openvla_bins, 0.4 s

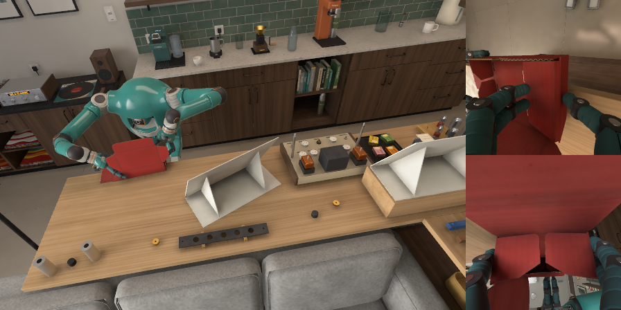R -563 62 1388, 79 31 53, -23 -66 72, 124, tips 0 -71 146, 12 69 148, -12 70 147. L -379 -11 1392, -40 74 54, 90 23 36, 44, tips 0 35 145, 12 -26 146, -12 -26 146. Base. Camera 1854, -7 -73 -68

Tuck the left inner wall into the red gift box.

128 128 128 128 128 128 219 128 129 128 128 127 129 128 128 128 130 130 130 130 132 123 57 128 122 126 128 133 127 128 133 127 128 128 128
